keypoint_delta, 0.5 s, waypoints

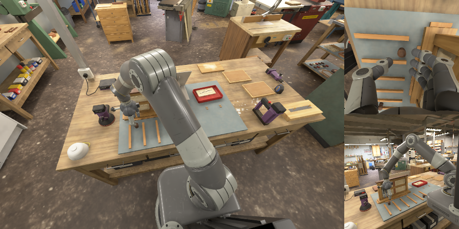R -264 736 507, 1 100 0, -20 0 98, 45, tips 0 -35 176, 30 33 178, 0 33 178, -30 33 178. Base. Head -11 53. Camera 847, 0 80 60, 100 0 0

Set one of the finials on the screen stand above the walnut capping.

R499564497500500497498499505t500500500i500501500m500501500r500499499 B500500500
